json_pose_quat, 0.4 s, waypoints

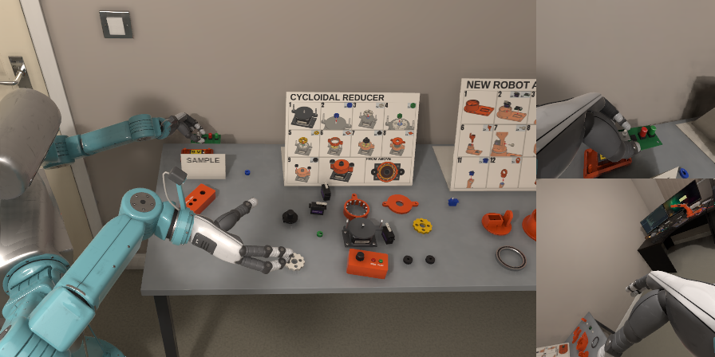R 487 -388 503, 97 8 -22, 4 -98 -20, 96, tips 15 -12 123, 21 106 124, 4 106 125. L 654 323 120, 68 -36 -64, -46 -89 0, 16, tips 14 -25 125, 15 -66 126, 7 -45 63. Base. Camera 172 -897 1216, 37 61 -70, 87 -49 4
{"right": {"position": [0.487, -0.388, 0.503], "rotation": [0.089, -0.780, 0.046, -0.617], "gripper": 0.096, "thumb": [0.015, -0.012, 0.123], "index": [0.021, 0.106, 0.124], "middle": [0.004, 0.106, 0.125]}, "left": {"position": [0.654, 0.323, 0.120], "rotation": [0.102, 0.879, -0.213, 0.414], "gripper": 0.016, "thumb": [0.014, -0.025, 0.125], "index": [0.015, -0.066, 0.126], "middle": [0.007, -0.045, 0.063]}, "base": [0.000, 0.000, 0.000]}

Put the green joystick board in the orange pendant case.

{"right": {"position": [0.487, -0.389, 0.503], "rotation": [0.088, -0.780, 0.046, -0.617]}, "left": {"position": [0.636, 0.366, 0.062], "rotation": [0.099, 0.880, -0.209, 0.414], "gripper": 0.001, "thumb": [0.016, -0.038, 0.122], "index": [0.017, -0.052, 0.122], "middle": [0.006, -0.044, 0.063]}}
